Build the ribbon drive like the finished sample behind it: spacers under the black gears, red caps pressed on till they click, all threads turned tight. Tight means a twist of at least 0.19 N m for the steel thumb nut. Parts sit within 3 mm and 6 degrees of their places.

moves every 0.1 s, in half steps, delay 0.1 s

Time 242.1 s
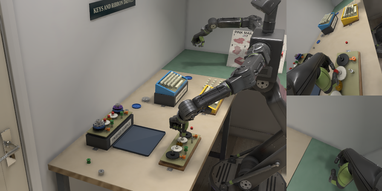C525 R601673854500600500427500568009t517530606i518565608m506543574r490540566l478539559e696621830 L542703578500600500519500402002t517466607i518443608m506456567r490458560l478460555e607630581

hold
L502494504
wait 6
L504500500
L506504499
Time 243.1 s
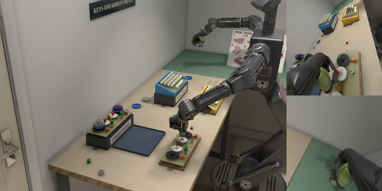C525 R601673853500600500427500568009t517530606i518565608m506543574r490540566l478539559e696621830 L542702579500600500519500402002t517466607i518443608m506456567r490458560l478460555e608630581

L504506498
L502504499
L503504501
hold
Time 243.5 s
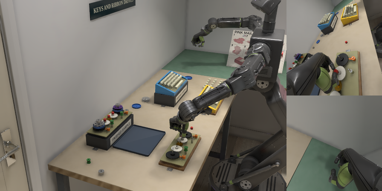C525 R601673853500600500427500568009t517530606i518565608m506543574r490540566l478539559e696621830 L543704578500600500519500402002t517466607i518443608m506456567r490458560l478460555e607630581

L503502501
L503502501
L503504501
hold
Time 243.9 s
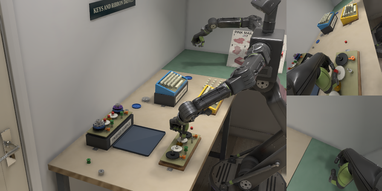C525 R601673854500600500427500568009t517530606i518565608m506543574r490540566l478539559e696621830 L543705578500600500519500402002t517466607i518443608m506456567r490458560l478460555e607631581

L502500499
hold
hold
hold
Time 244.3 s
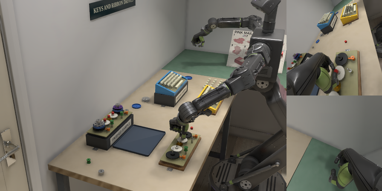C525 R601673854500600500427500568009t517530606i518565608m506543574r490540566l478539559e696621830 L543705579500600500519500402002t517466607i518443608m506456567r490458560l478460555e607631581

hold
hold
L504500498
hold
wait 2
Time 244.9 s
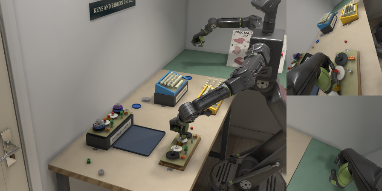C525 R601673854500600500427500568009t517530606i518565608m506543574r490540566l478539559e696621830 L543706579500600500519500402002t517466607i518443608m506456567r490458560l478460555e607631581

Lt502494497i502507496m500501501
L504500498t502488494i502512493
L504502498t503482490i504518488m500500499r500500498l501499499
L504504498t504479487i502520485m500500497l501499498
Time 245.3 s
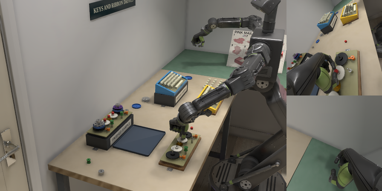C525 R601673854500600500427500568009t517530606i518565608m506543574r490540566l478539559e696621830 L543706579500600500519500402001t516466607i524443608m506457568r490458560l478460555e607631581

L504510498i499520485r499499497
L504514498m500500497l500500498
L502520499m500499498r500499498l500499498
L501524497i505520486r500499498
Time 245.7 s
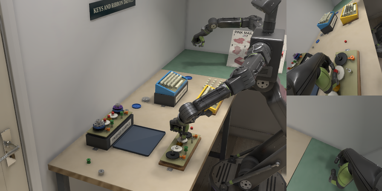C525 R602673854500600500427500568009t517530606i518565608m506543574r490540566l478539559e696621830 L543706579500600501519501402001t517466606i518443608m507456564r490458557l479459552e607631582

L501528497
L503530497
hold
hold
